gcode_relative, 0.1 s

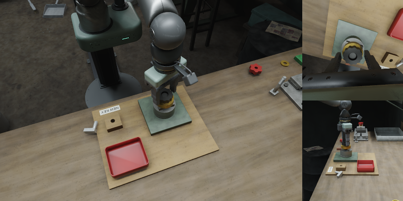R 637 120 111, 0 1 -100, 38 -92 0, 60. Camera 995 -40 622, -56 18 -81, 33 94 -2

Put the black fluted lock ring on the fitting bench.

G91 G1 X0.0 Y0.2 Z0.3
